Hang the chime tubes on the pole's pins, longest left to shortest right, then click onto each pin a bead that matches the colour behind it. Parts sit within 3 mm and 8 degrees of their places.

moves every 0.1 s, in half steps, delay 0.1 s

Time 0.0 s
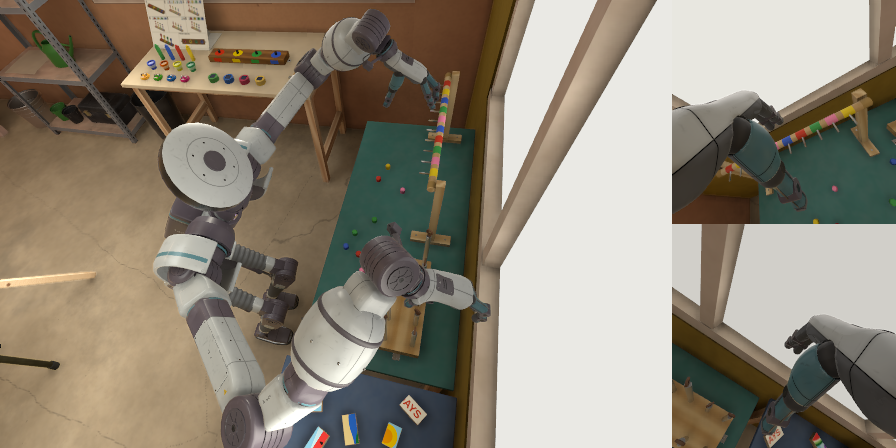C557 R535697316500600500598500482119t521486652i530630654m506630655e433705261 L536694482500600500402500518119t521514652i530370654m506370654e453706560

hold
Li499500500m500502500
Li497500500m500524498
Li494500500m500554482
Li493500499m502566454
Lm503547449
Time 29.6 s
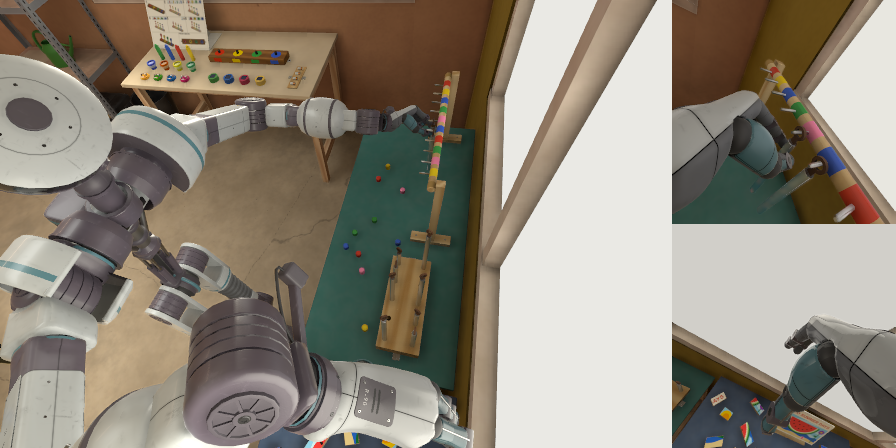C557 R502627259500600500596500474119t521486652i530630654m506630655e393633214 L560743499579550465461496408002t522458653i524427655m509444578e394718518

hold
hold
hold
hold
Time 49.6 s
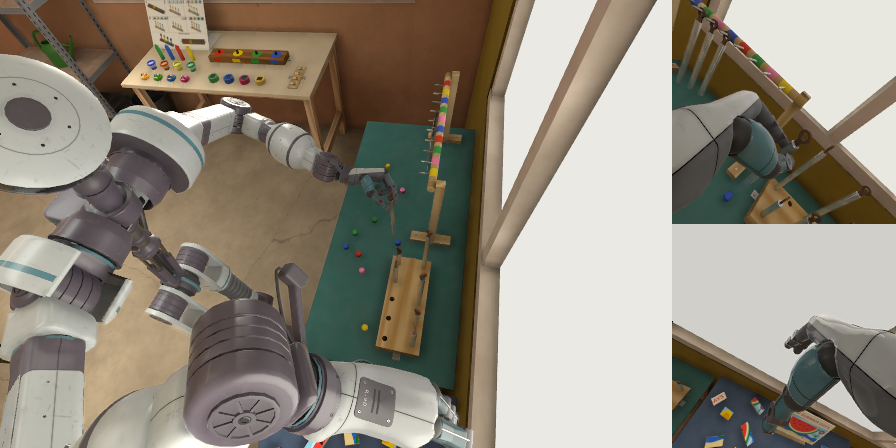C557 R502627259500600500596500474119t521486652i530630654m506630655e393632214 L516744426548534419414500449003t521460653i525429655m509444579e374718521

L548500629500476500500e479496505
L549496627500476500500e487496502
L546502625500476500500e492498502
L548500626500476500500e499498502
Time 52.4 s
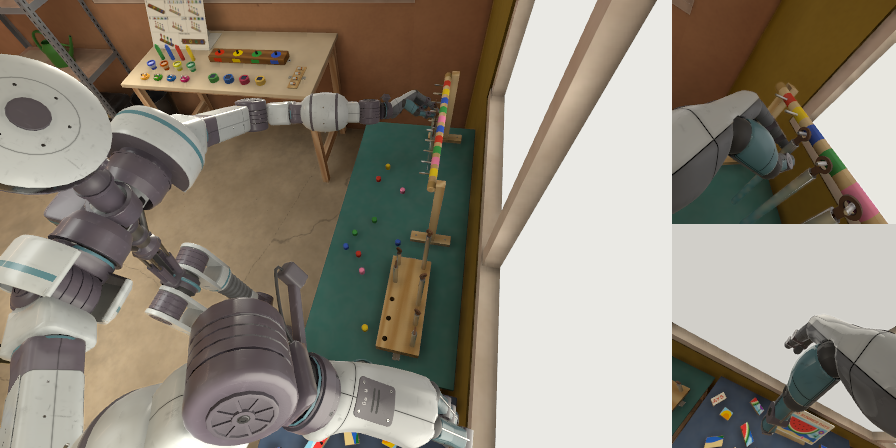C557 R502627259500600500596500474119t521486652i530630654m506630655e393632214 L565743524587533463460503408003t523459653i524428655m509444579e393718517

L505504498
L500504500
Lt501492498i502510497
hold
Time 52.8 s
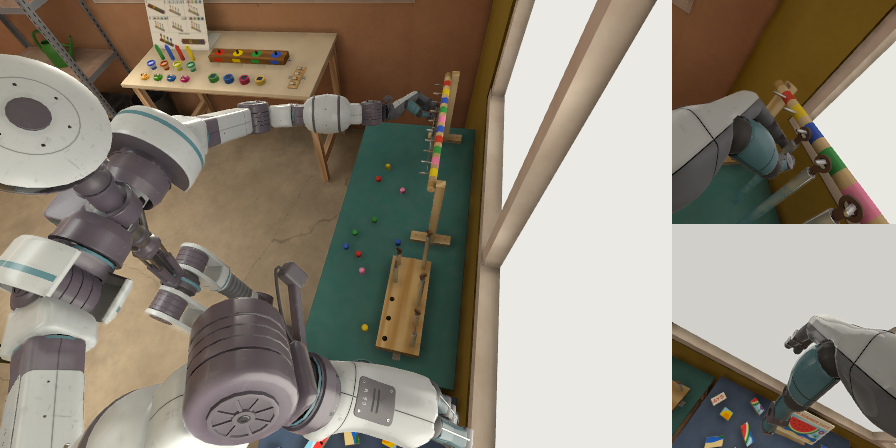C557 R502627259500600500596500474119t521486652i530630654m506630655e393633214 L567744524587533463460503408003t523459653i524428655m509444579e395720516

hold
L500502500t501494498i501507498
Lt500498499i500502499
Lt500501500i499500500
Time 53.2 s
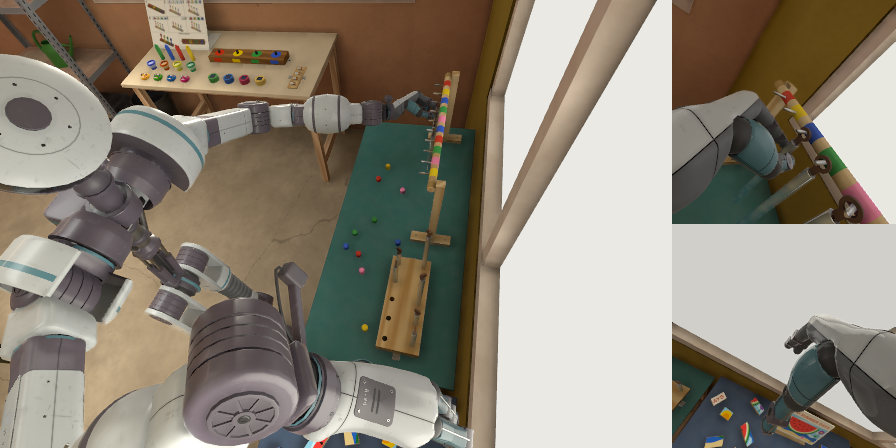C557 R502627259500600500596500474119t521486652i530630654m506630655e393633214 L567744524587533463460503408003t523460653i525428655m509444579e395720516

Li500499500
L500502500t500501500i500499500
Li500499500
Lt500503500i500497500
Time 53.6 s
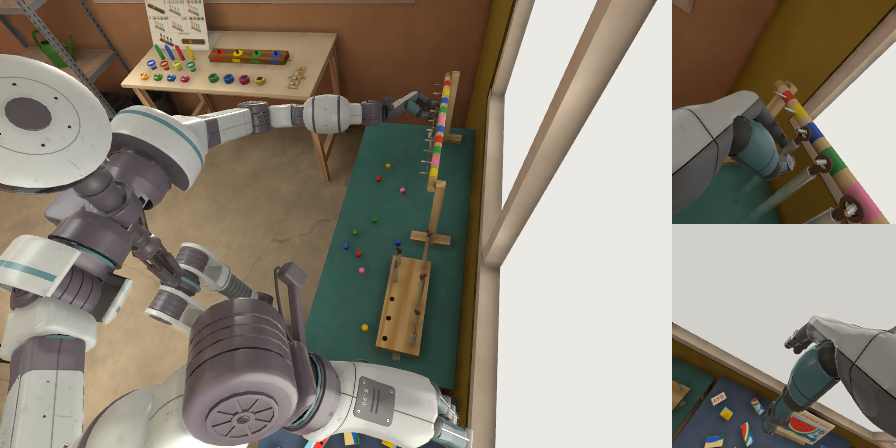C557 R502627259500600500596500474119t521486652i530630654m506630655e393633214 L567744524587533463460503408006t522461653i524426655m509444579e395720516

L497498501t500506500i499492499m500501503
L481492506t500508500i499490499m500500505e482484516
L460486506499498502500t499505500m500503507e463482523
L439484474501496503500t499501500m500501508e441500516
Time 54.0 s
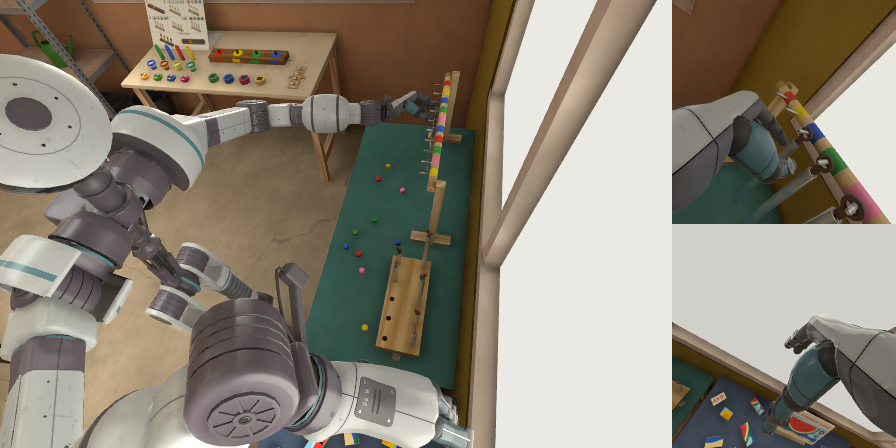C557 R502627259500600500596500474119t521486652i530630654m506630655e393633214 L565744525587533464460503408016t522468653i523418654m509445582e394719517

L426492435500492504500m500500508e431526501
L429500400500492504500m500500503e438546484
L440506383501492503500m500500503e454554471
L452510371501494503500m500499502e469560460
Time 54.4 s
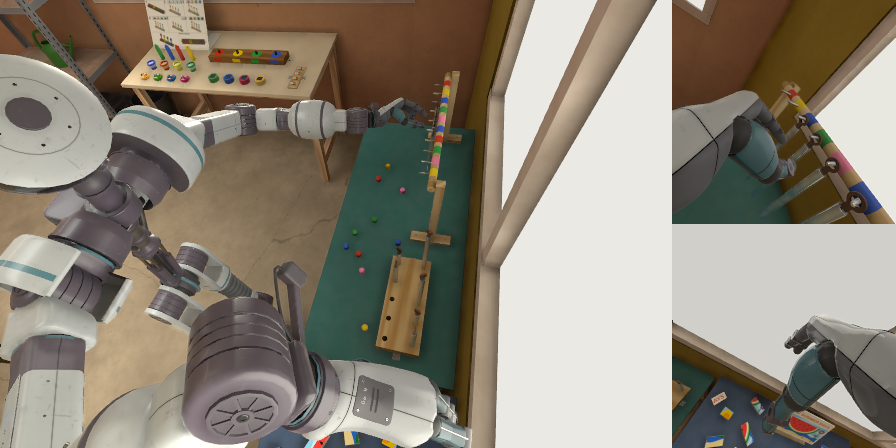C557 R502627259500600500596500474119t521486652i530630654m506630655e393633214 L551743511588536468465502406017t521468653i523416654m509446590e382722517

L457510370499494502500e480562453
L457518370498494504500e487564448
L460514369499494502500e494562444
L463512366501494503500m500500501e503562440
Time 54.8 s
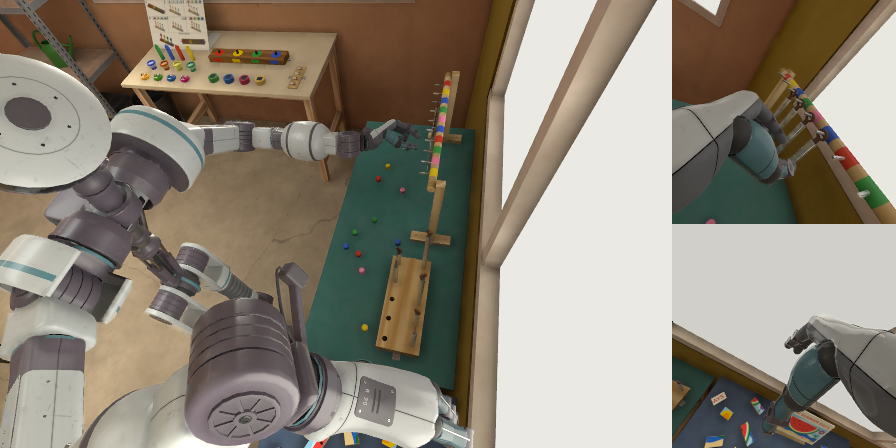C557 R502627259500600500596500474119t521486652i530630654m506630655e393633214 L542745486589538473470501405017t521468653i523416654m509445592e377734509

L466514365501496503500e506562435
L469514365499496502500e511562429
L471512366499496502500e514560424
L472514367499496502500e518558416
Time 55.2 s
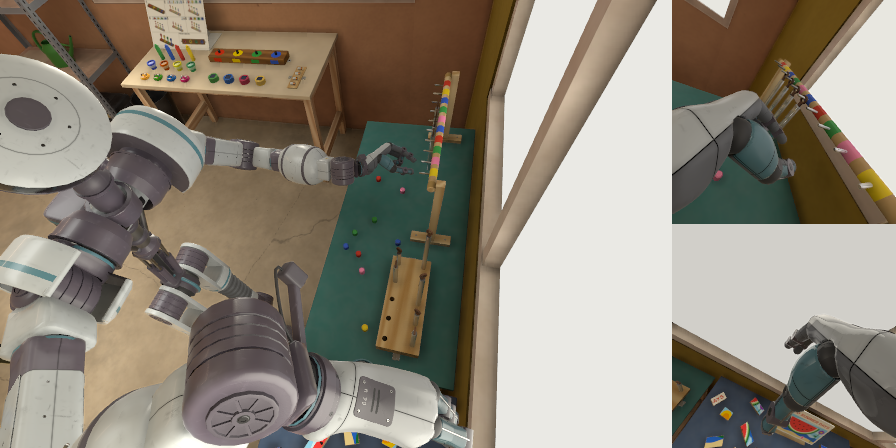C557 R502627259500600500596500474119t521486652i530630654m506630655e393632214 L535747459589539476474501403017t521468653i523416654m509446593e378747496

L474512368499496502500e521556411
L475512366499496502500e521554407
L475516366501496503500e521550402
L480514366501496503500e523546399
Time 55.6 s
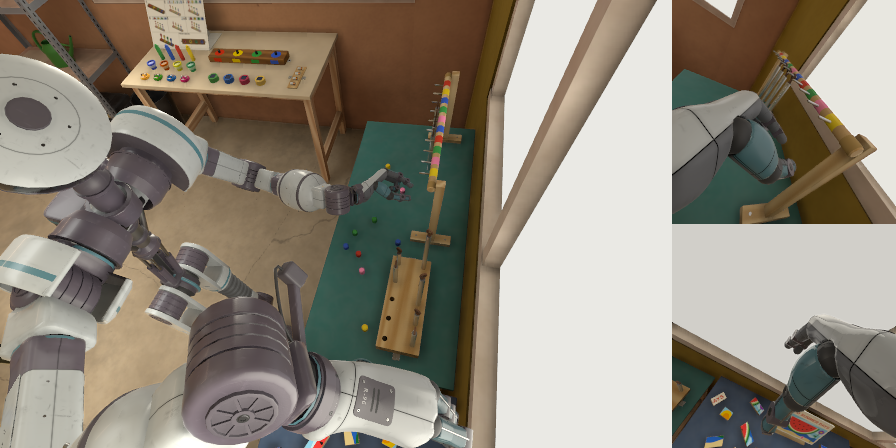C557 R502627259500600500596500474119t521486652i530630654m506630655e393632214 L530750433589541479477501403017t521468653i523416654m509446593e382758478

L480510366499496502500e522540396
L479516368499496502500e519536394
L477518367501496503500e515532392
L476520369501496503500e515526390
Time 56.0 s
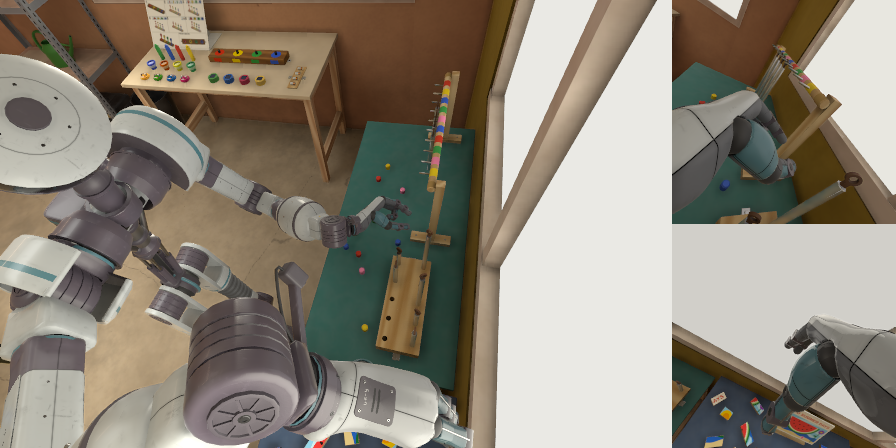C557 R502627259500600500596500474119t521486652i530630654m506630655e393633214 L526753406589542483481501402017t521468653i523416654m509446593e386767457

L476520369498494504500e512522390
L473522369498494504500e531508414
L473524369500494504500e538502423
L471528373501494503500e526502414
